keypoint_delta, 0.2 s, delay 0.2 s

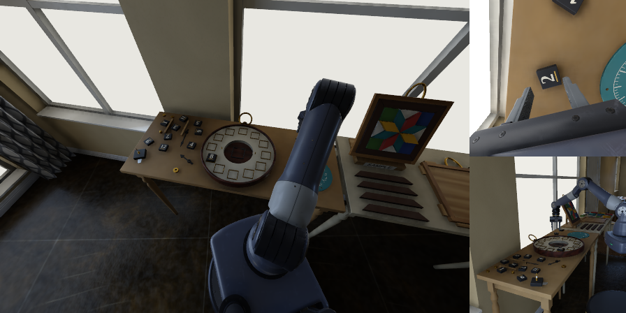R 359 685 636, -2 100 1, 33 2 -94, 54. Base. Camera 734, 0 81 58, 100 0 0

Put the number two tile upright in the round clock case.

R507501502502500500503500500 B500500500
